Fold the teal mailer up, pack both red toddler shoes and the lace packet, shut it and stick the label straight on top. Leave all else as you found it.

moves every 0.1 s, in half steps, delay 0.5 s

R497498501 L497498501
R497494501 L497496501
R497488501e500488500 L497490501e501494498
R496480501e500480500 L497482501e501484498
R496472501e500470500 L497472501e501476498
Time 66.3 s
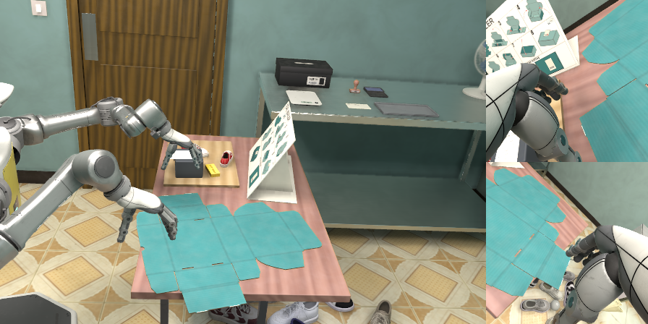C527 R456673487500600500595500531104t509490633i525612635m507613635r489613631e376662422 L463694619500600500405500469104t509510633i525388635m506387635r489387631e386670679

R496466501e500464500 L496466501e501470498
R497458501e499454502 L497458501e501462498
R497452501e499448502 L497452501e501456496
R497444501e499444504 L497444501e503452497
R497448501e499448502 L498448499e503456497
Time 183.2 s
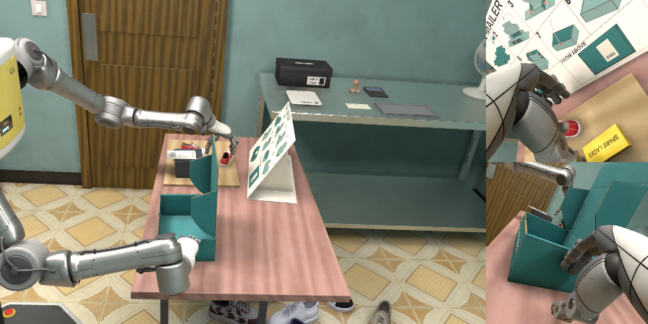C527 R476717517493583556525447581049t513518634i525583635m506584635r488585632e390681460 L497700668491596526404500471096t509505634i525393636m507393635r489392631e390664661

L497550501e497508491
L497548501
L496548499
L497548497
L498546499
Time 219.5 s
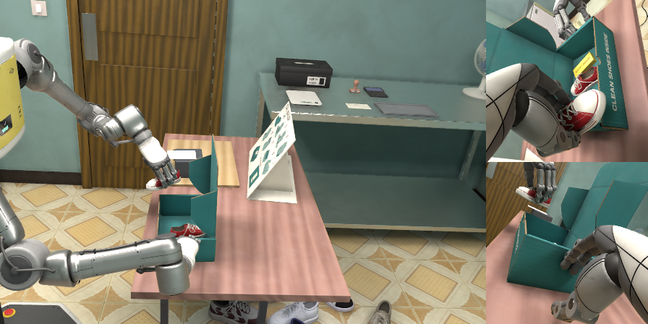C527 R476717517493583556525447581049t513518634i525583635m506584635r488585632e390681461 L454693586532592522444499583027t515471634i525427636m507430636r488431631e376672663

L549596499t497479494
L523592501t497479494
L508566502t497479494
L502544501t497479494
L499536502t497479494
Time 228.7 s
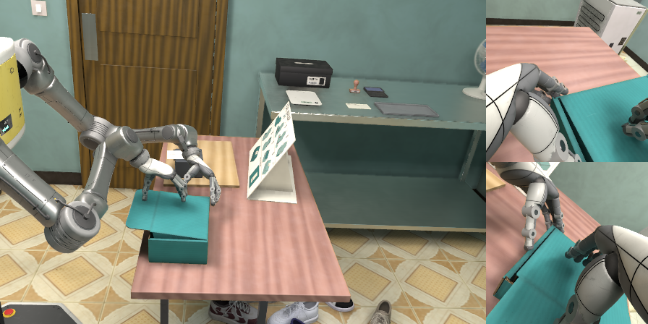C527 R455697572506600500599494512104t509489632i525609636m506612635r488613632e411670484 L480706589478571433402483513103t509507633i525388635m507387635r488387631e380680646

L493520496
Li499500500
R499500497 L494510498
hold
hold
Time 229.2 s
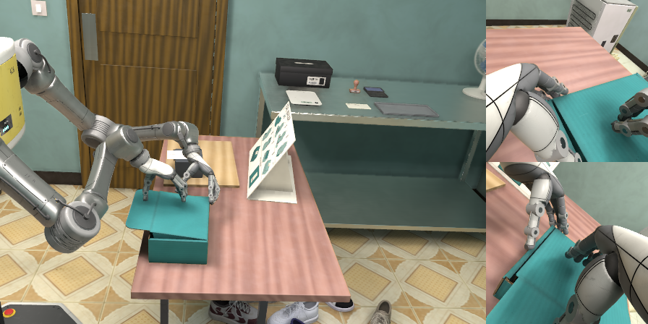C527 R455697572506600500599494512101t509493633i525609636m506612635r488613632e411670484 L478705588475571434403483518104t509510633i525388635m507386635r488387631e381680647

R476516496502506488500
R455534496502512475500
R455540496502510467500 Li499502500
R471536499504506463500e472524489
R484536499502502461500t500499500
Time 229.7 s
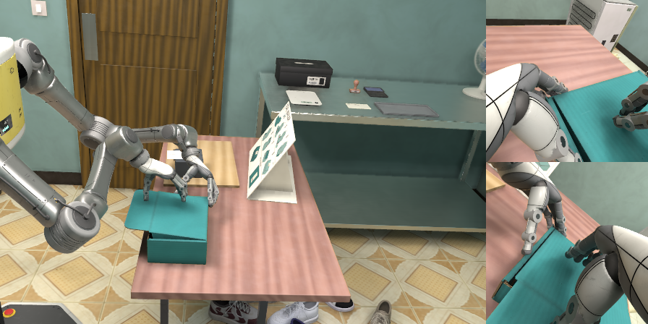C527 R455697571507600501599493511100t509494633i525609636m506612635r488613632e411670483 L478707588475571434403483519104t509511633i525387635m507387635r488387631e380680646

R490538499502500461500 Lt500498501i499501501
R494536498502500461500
R496534499502500463500
R498532499502498461500e490508499 Lt501496501i501500500
R501534498504498463500e493506502
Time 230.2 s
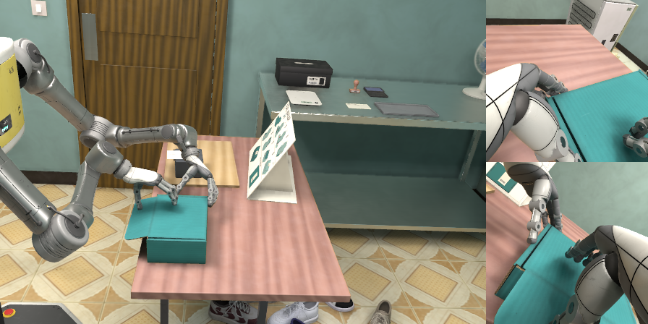C527 R449705571533594501594467505098t510496633i525609636m506612635r488613632e403677482 L478707588475571434403483519104t509512633i525388634m507387635r488387631e381680646

R511530499503500472500 Lt501495502i501499500
R521526499t499491499 Lt501494502
R525506500501500496500 Lt501494502
R526494498501500504500
R526482498499500508500 Lt501493503r501500500
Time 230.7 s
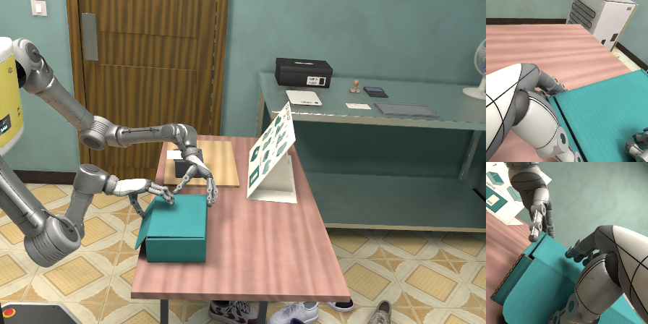C527 R448709571561579503579439505091t511504634i525609636m506612635r488613632e400679481 L477706588475571434403483519104t508513632i525388635m507387635r488387631e381680646

R524472497500502513500 Li500502501m499502501
R521462499501502517500e523480501 Lt501492502i500503501m500503501
R521456499499500521500
R525456500500500525500 Li501505502r500501500
R527460501499500527500t501505501 Lt501493502i501506502m500505501
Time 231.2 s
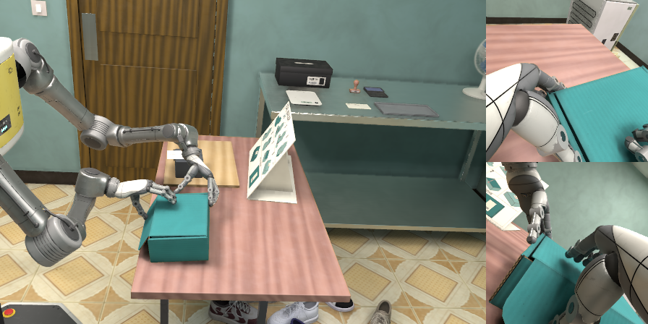C527 R452707571558582503581442505103t509492633i525609636m506612635r488613632e401679481 L478707588474571434404481519104t508512632i524386634m506386635r489386631e382680646

R518472502500500519500 Li501507502m500506501r500502501
Li501508503m500507501
hold
Li502506502m501505501
L496498494t501491503
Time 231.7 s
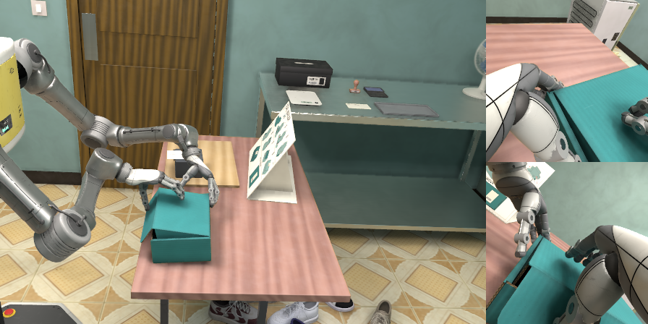C527 R457699571540592502592460505104t509489632i525610636m506612635r488613632e407674481 L478707588474571434403482518104t509511633i524384634m506384635r489385631e381680646

L501486496499498497500i502507502
L508476496i501507502
L512478496t501491502
L510488495m500505500
L508496494
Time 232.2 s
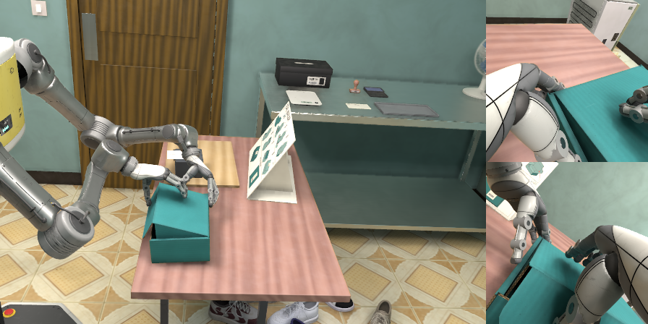C527 R457698571536593502593463506104t509490632i525610636m506612635r488613632e408673482 L478707588474571434403482518104t509511633i525387635m506387635r489387632e381680646

L506498494i500503501
Lt500497501
Lm500503500
Lt500498501i500502501
hold
